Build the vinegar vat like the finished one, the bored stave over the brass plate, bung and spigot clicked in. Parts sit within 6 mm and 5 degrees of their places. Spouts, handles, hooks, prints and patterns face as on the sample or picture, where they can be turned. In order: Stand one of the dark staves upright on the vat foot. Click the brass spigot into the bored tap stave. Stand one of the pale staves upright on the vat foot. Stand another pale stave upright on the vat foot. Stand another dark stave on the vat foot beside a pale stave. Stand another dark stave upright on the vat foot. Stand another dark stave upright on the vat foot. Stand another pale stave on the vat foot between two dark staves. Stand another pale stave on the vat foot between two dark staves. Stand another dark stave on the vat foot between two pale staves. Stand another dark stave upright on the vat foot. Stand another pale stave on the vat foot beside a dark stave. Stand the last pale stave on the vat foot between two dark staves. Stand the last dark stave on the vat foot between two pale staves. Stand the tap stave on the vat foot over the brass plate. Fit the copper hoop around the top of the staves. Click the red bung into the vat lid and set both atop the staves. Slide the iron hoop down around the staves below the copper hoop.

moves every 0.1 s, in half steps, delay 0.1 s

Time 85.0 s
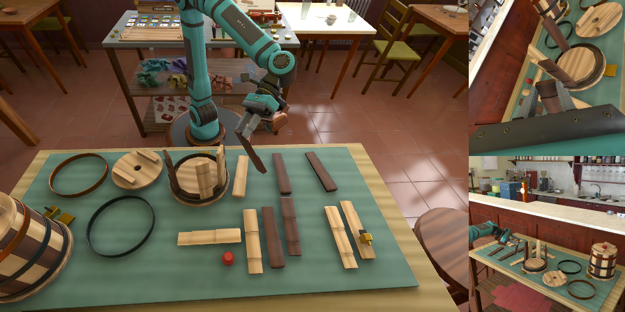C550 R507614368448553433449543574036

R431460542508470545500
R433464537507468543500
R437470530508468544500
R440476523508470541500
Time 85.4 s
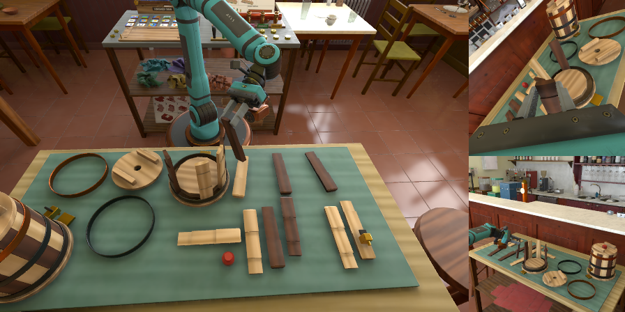C550 R496608374448544427429526566036

R448484515506472539500
R453494508507476535500
R462506502504480527500
R475516497504488517500
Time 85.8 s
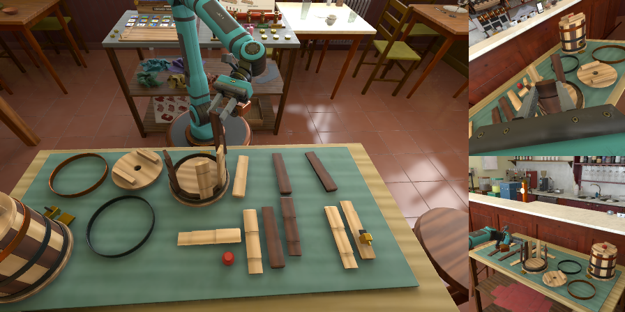C550 R488605377451536421416507554036

R482522494
R491520493
R495514496
hold
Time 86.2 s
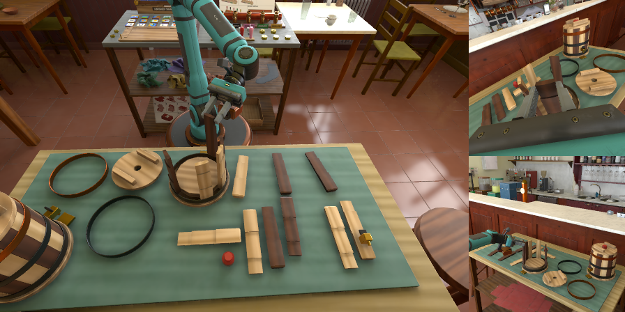C550 R484608376453534419413500550036

hold
hold
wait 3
R500500500
R500504500499496498500
